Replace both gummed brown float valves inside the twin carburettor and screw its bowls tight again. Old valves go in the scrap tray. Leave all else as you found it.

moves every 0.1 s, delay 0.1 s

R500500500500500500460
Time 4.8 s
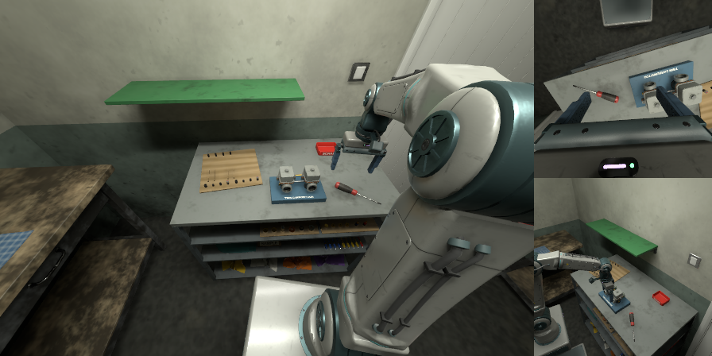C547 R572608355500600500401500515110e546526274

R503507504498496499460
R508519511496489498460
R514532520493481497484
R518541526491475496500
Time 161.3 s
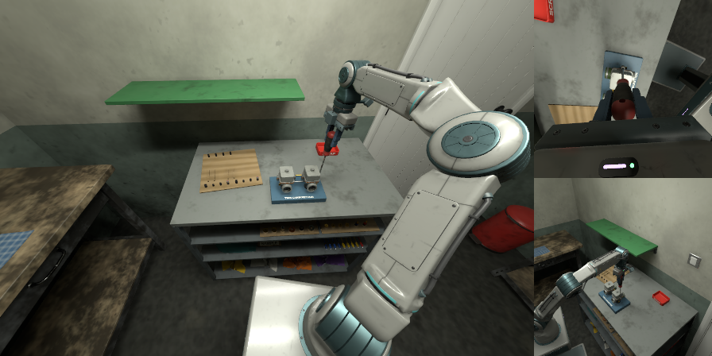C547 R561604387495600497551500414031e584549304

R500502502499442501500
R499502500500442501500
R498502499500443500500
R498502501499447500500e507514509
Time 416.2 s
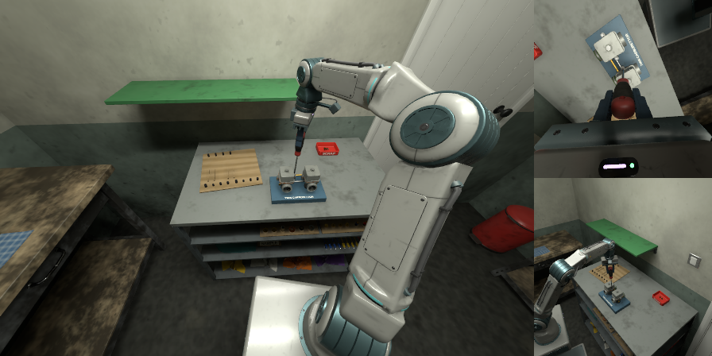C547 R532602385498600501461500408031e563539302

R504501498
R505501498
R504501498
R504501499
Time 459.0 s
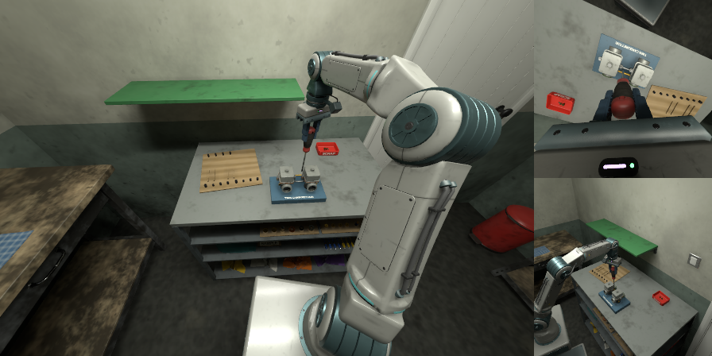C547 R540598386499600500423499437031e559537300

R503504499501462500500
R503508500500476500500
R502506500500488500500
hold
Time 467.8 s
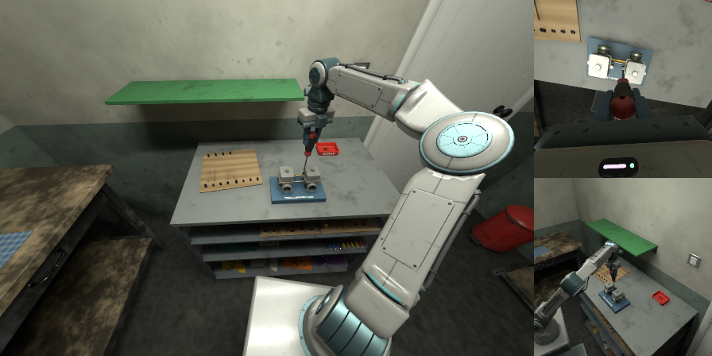C547 R541602386500600500595500531031e580549306

hold
hold
hold
R500501501500523500500
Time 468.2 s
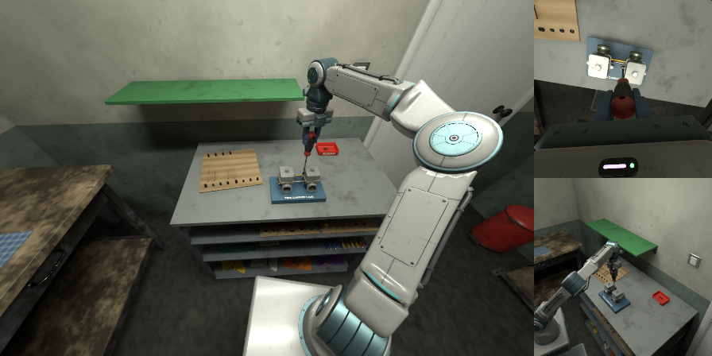C547 R541602386500600498595500531031e579550308

R500501500500547500500
R501501500500557500500
R501501500500558500500
R500501500500558500500
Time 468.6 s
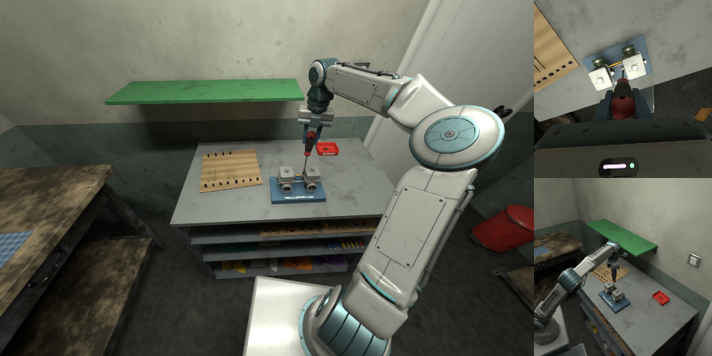C547 R541602386499600498595500468031e575546306

R501501499500558500500
R499501500500557499500
R500501499500557500500e487492495
R500501499500557500500
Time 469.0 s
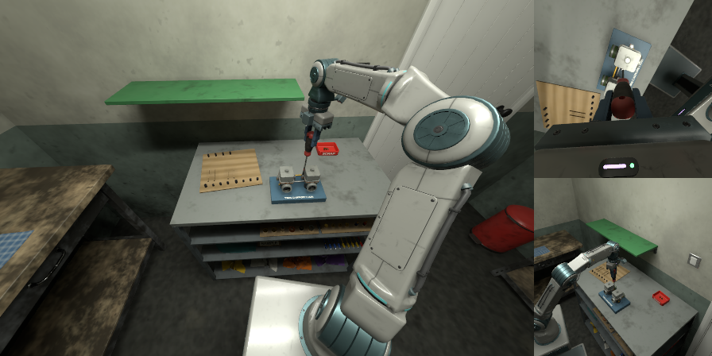C547 R541602386499600499538500408031e569541302

R500501500500558500500
R500501501499558500500
R500502501499557500500
R500502500500557500500
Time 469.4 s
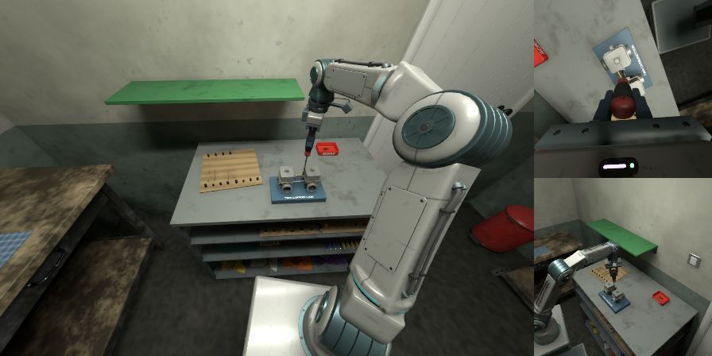C547 R542602386498600500447499415031e561537300

R500501500500558500500
R498501500500558499500
R498501500500557499500e490497497
R499501500500557500500
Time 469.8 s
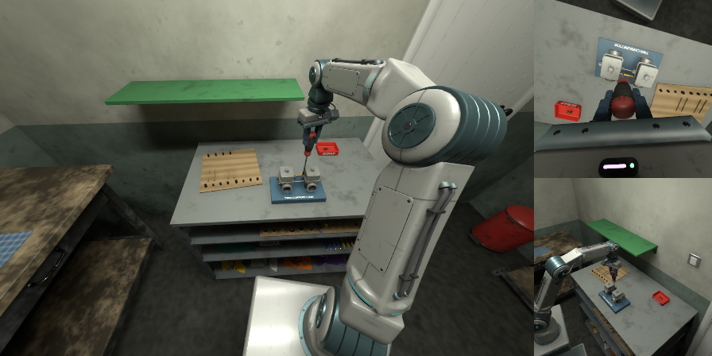C547 R541602386500600501403500474031e557536298

R499502501500557500500
R499501501500557500500
R499501501500558500500
R500501501500558500500
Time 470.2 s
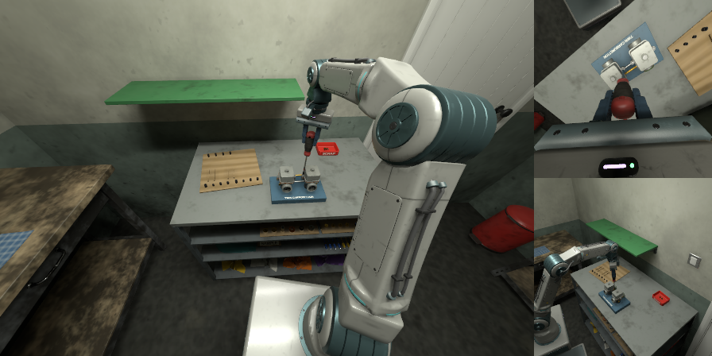C547 R541602386501600501416501555031e553535298

R500501501500557500500
R500501501500557500500
R500502499501558500500
R501502501500558500500e495500501
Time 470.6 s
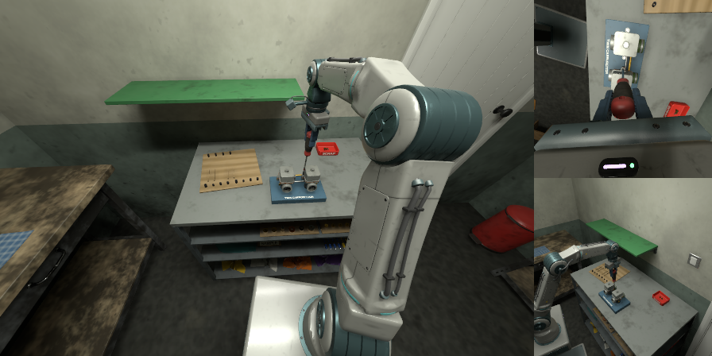C547 R541602386501600500486501599031e548535299

R500501501500557500500
R500502502499557500500
R499501501500558499500
R499501501500558499500
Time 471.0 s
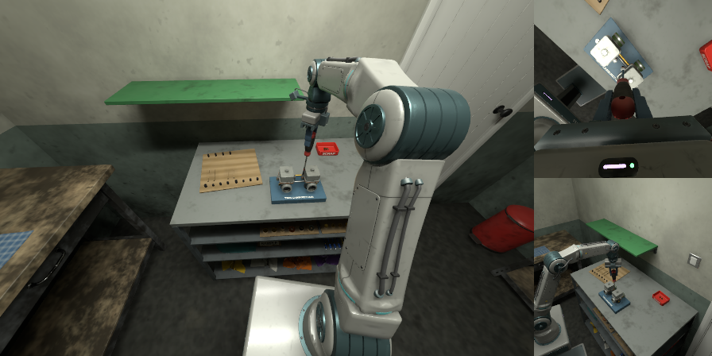C547 R541602386501600498565501576031e546535299

R501501501500553500500
R501497500
R500493501500500500500
R500493501500472500500
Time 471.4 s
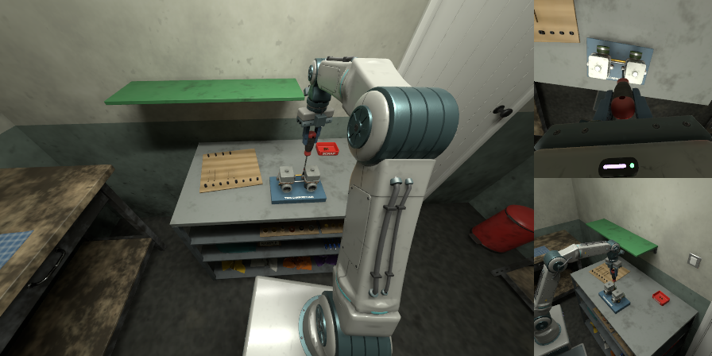C547 R541601386501600498595500532031e543535300

R499497500500453500500
R499500499500445500500e509499497
R499500499500444500500
R500499499500443500500
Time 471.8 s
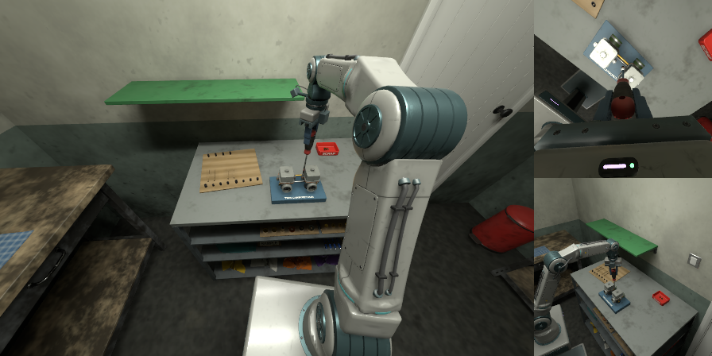C547 R541601386502600499557500582031e545535299

R499500499500443500500
R500500499500444500500
R500499499500444500500
R501499499500443500500
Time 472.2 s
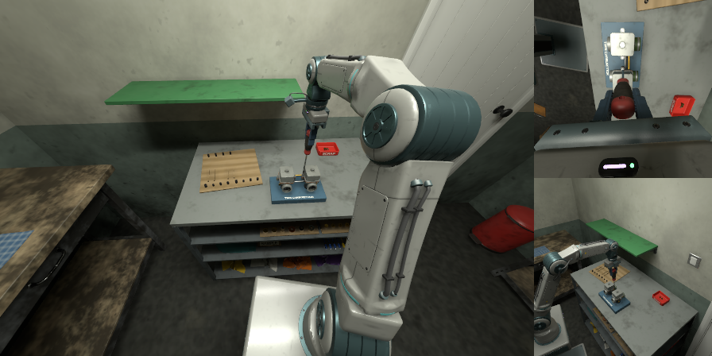C547 R541601386502600500477500597031e548535298

R501500498500443500500e512501499
R501500498500443500500
R502500499500443500500
R500499501499443500500
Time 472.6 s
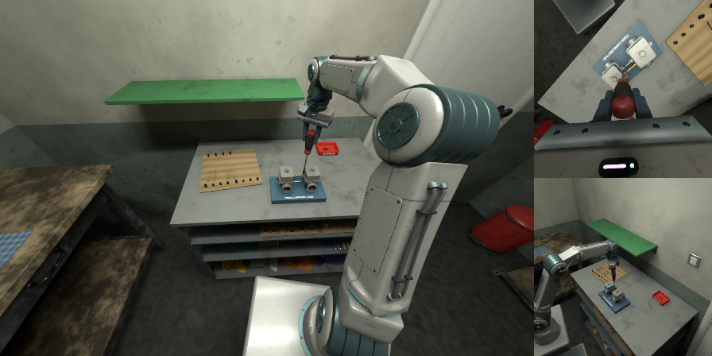C547 R541600385501600502408500538031e553535297

R500500502499443500500
R501500501500443500500
R502500498501444500500
R500499500500444500500
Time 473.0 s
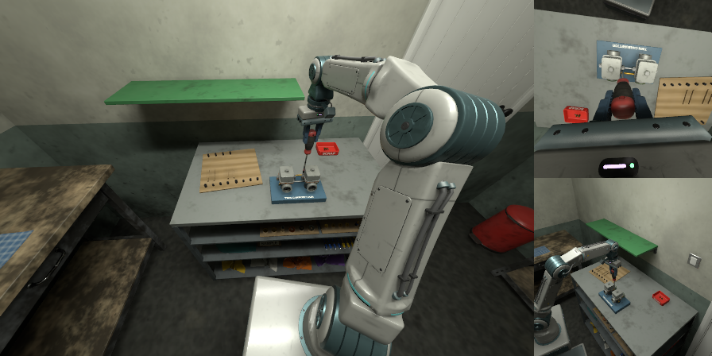C547 R541600386499600501410500457031e557536298

R501500501500443500500e515506505
R501500501500443500500
R501500500500443500500
R500499501500443500500
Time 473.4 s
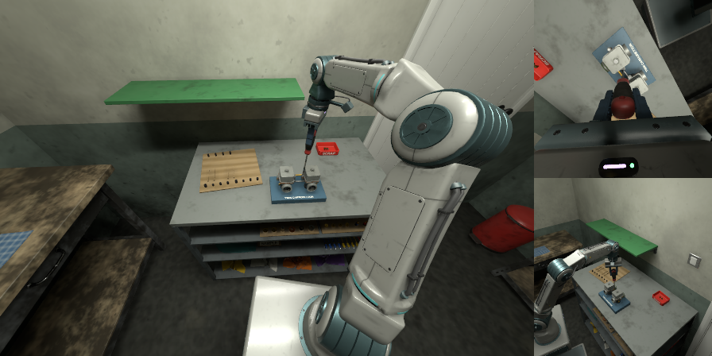C547 R541600386499600500462500408031e561537299

R500500502500443500500
R500500501500443500500
R499500501500444500500e516509507
R499500501500444500500
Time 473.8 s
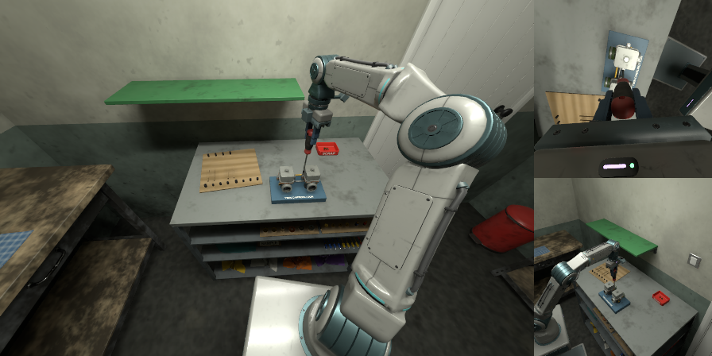C547 R541600387499600499543500410031e567540302

R500500501500443500500
R499500500500443500500
R498499500500443500500
R499499499500443500500e515513508
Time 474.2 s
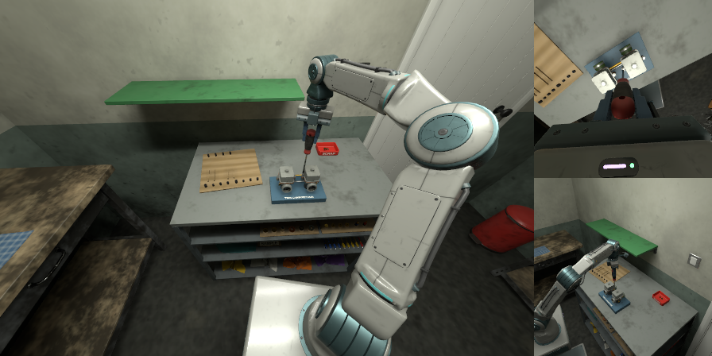C547 R541601387500600498598499482031e574546306

R501500500500447501500
R501502500500467501500
R500504500500488500500
R498504499
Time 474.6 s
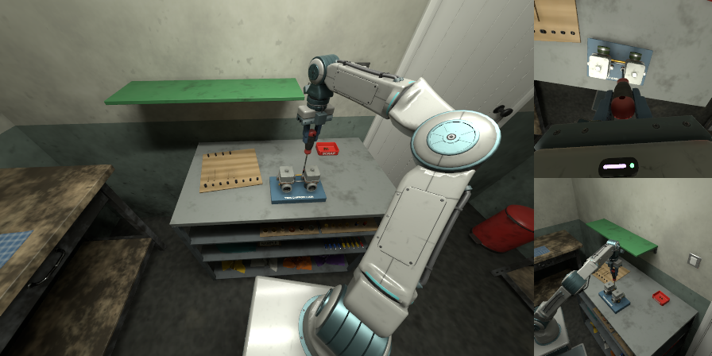C547 R541601387500600498595500532031e578549308

R499503499
R501502499500500500500
R501501497
R501501497
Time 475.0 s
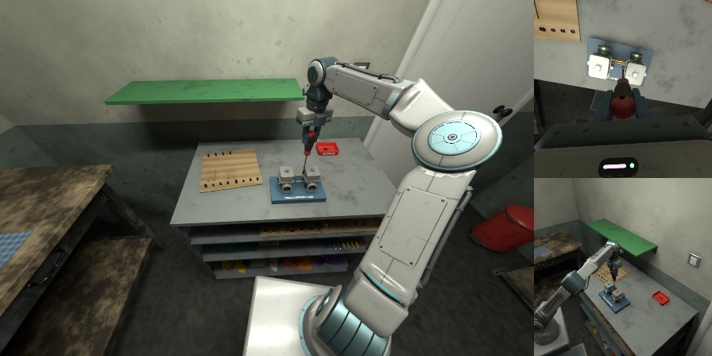C547 R541602386500600499595500533031e579549308

R502501496
R502501496
R502501496
R501501496
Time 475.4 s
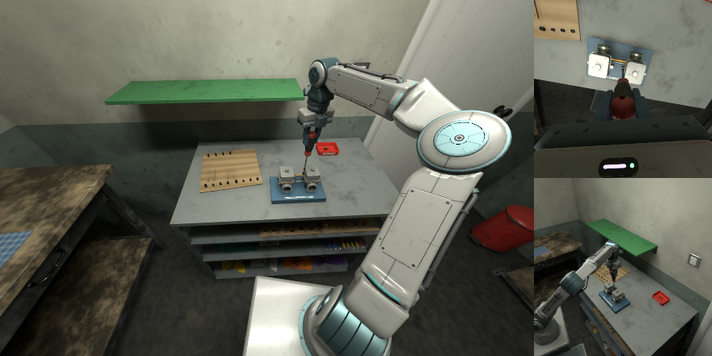C547 R541602385500600500595500532031e579548306

R501501496
R500502500
R499503504
R499503504
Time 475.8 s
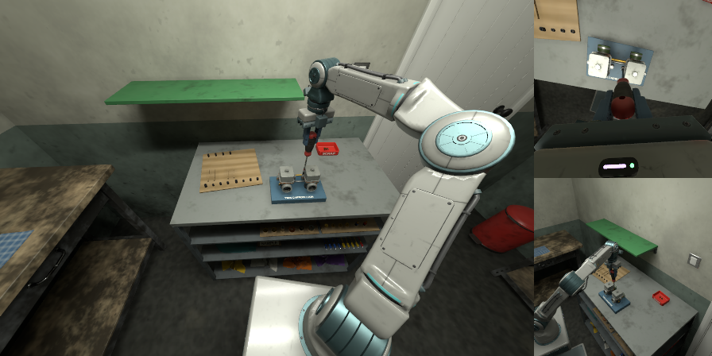C547 R541602385500600500595500532031e580548306

hold
hold
R500501501500524500500
R500501501500547500500
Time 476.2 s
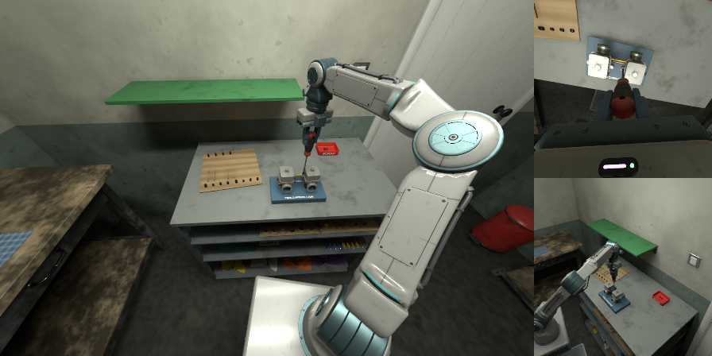C547 R541602386500600498598500520031e578548307

R501501500500557500500
R501501500500558500500
R501501500500558500500
R499501500500558499500e487490494
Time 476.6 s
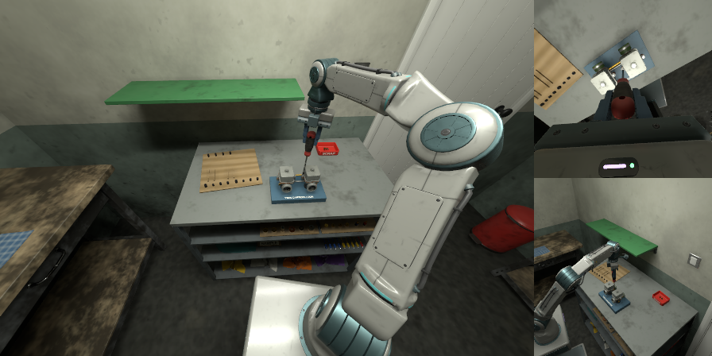C547 R541602386498600498580500440031e571543304

R499501500500558499500
R500501500500557500500
R500501500500557500500
R500501500500558500500
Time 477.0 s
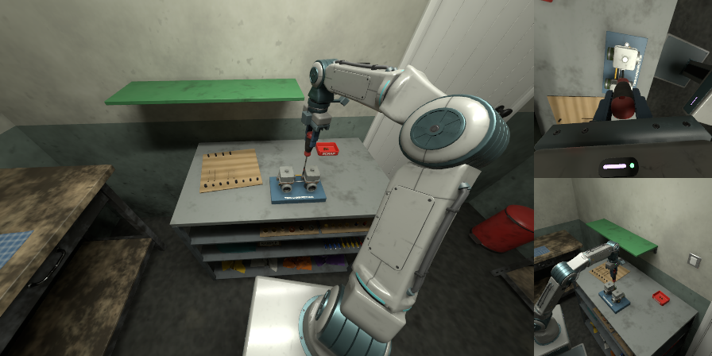C547 R541603386498600499518500402031e567540302

R500501500500558500500
R500501500500558500500
R500501500500558500500
R500501500500557500500
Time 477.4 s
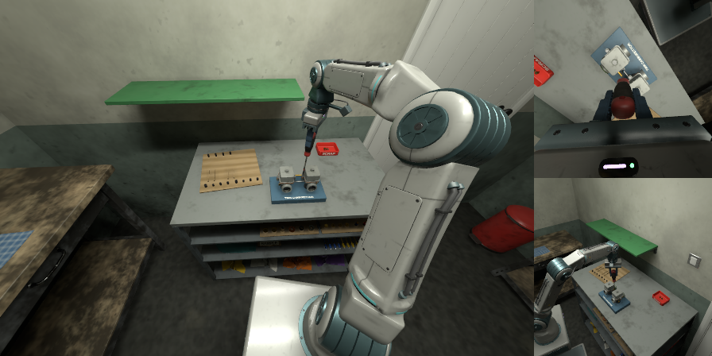C547 R541603386499600501430500429031e559537299

R500501500500557500500e490497497
R499501500500558500500
R499501500500558500500
R498501501500557499500
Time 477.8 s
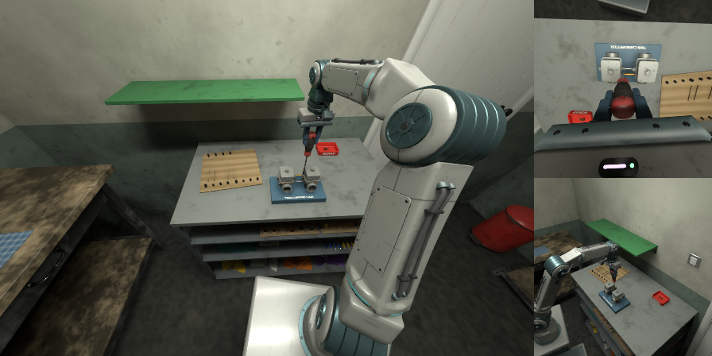C547 R541603386500600501400500506031e554535298

R499501500500557500500
R499501501500558500500
R499501501500558500500
R500501501500558500500e494500502
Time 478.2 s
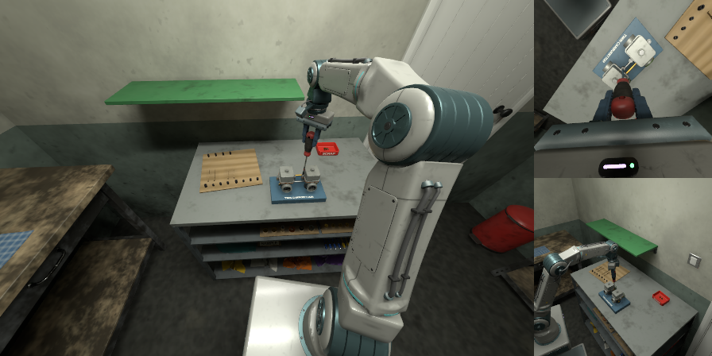C547 R541603386501600501430501572031e551535298

R500501502500558500500
R500501502500558500500
R500501501500557500500
R501502500501557500500
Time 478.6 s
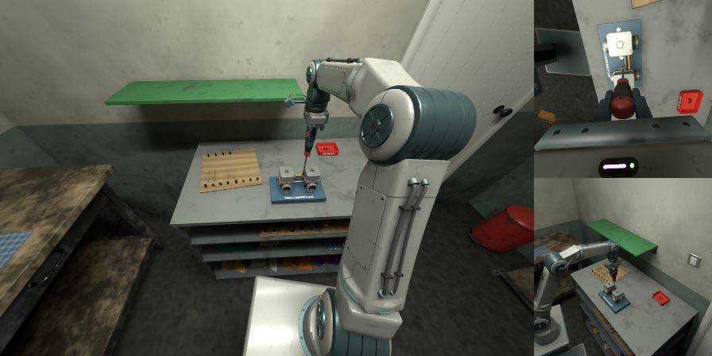C547 R541603386502600499508501600031e548535299

R501502500501558500500
R501501501500558500500
R499501501500557499500
R499501501500553499500
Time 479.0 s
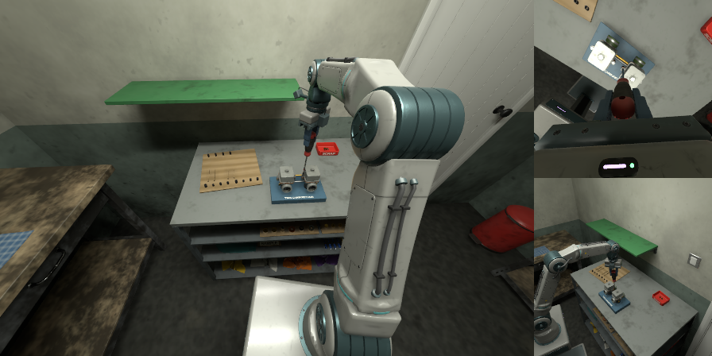C547 R541603386501600498580501560031e544535299

R500497501
R500493501500501500500
R501493499501472501500e507499498
R501497498501453501500e510499497
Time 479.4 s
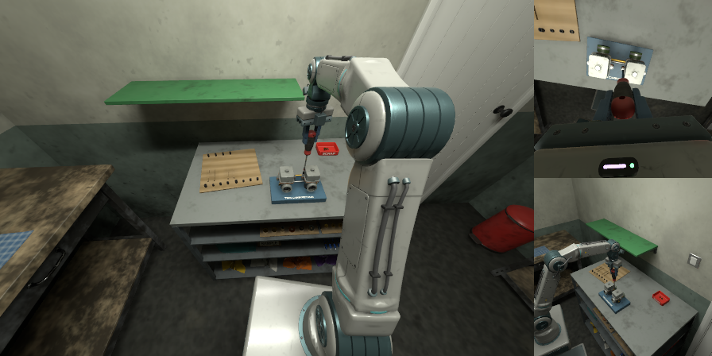C547 R541601386501600498590500543031e543535299

R500499500500445500500
R499499501500444500500
R499500499500443500500
R500500498500443500500
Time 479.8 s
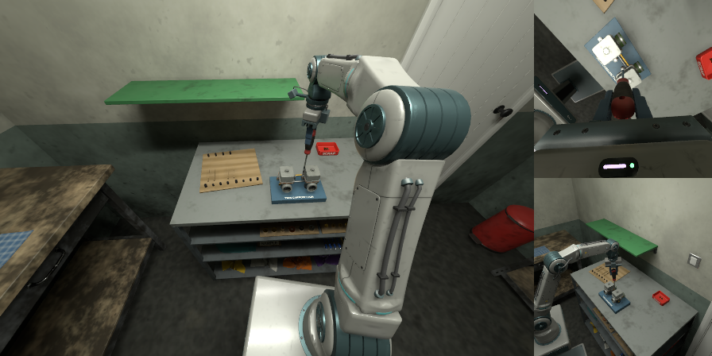C547 R541601386501600499540500592031e546535299

R500499499500443500500
R500500500500443500500
R500500500500443500500
R500500499500443500500e511500499
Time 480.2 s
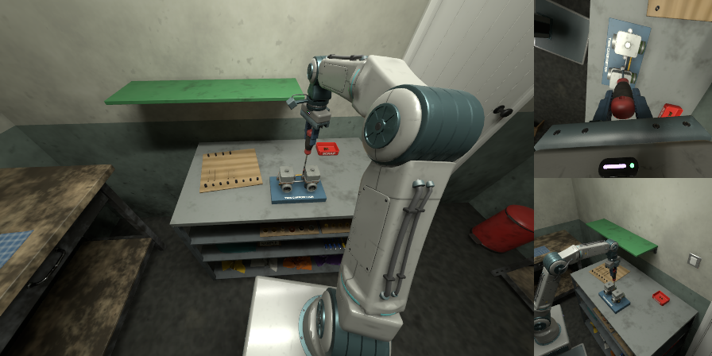C547 R541601386501600500458500591031e548535298

R500500499500444500500
R501500499500444500500
R501500500500443500500
R501499500500443500500
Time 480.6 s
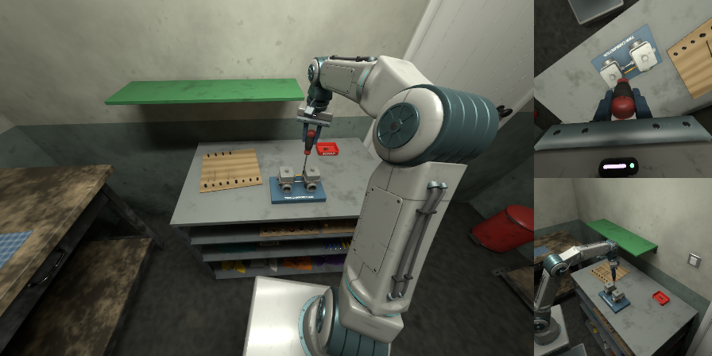C547 R541601386500600501404500530031e552535298

R501499500500443500500
R501499500500443500500e513504503
R501500501500443500500
R501500501500444500500
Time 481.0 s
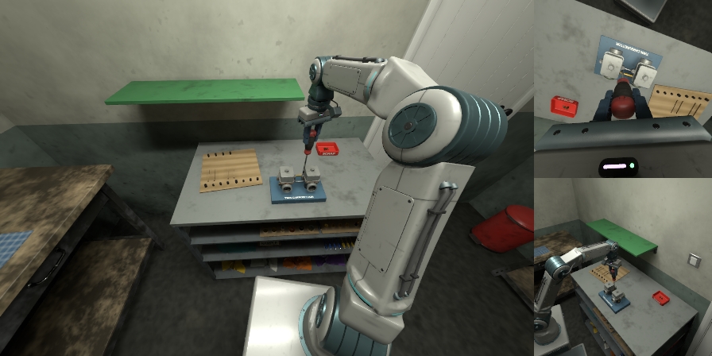C547 R541601386499600501414500448031e557536298

R500500501500443500500
R500500500500443500500
R500500501500443500500e515506505
R500499500501443500500
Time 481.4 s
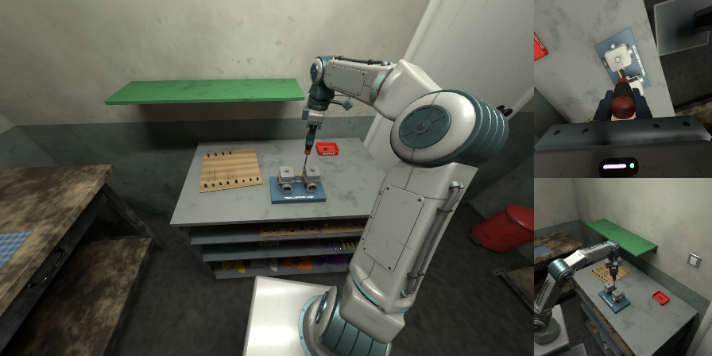C547 R541601386499600500481499402031e562538300

R500500501500443500500
R500500500500444500500
R499500501500444500500
R500500500500443500500e516511508
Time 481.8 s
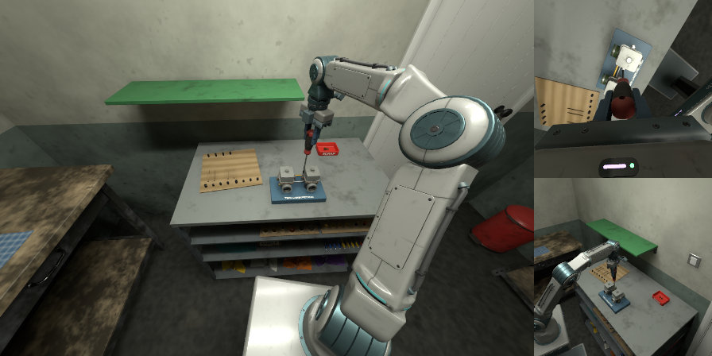C547 R541601386499600498568500427031e569542303

R499499501500443500500
R500500501500443500500
R499500500500443500500
R499500499500447500500
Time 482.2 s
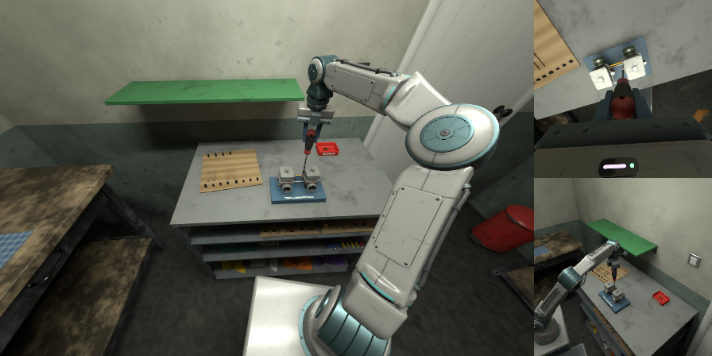C547 R541601387500600498600500492031e574546306

R501502500500467501500
R500504499500488500500
R499504499500498500500
R499503500
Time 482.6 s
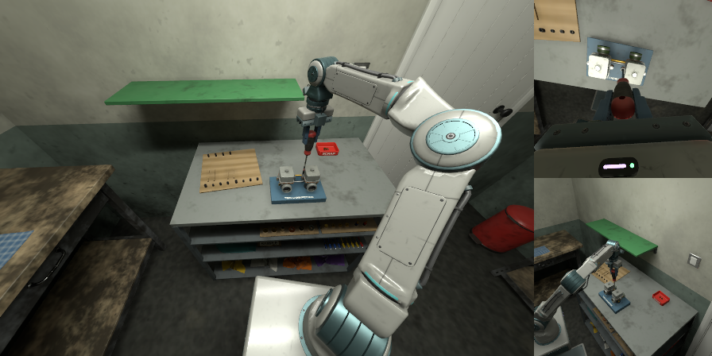C547 R541602387501600498595500532031e577549308

R501502499
R502501497
R502501496
R502501496
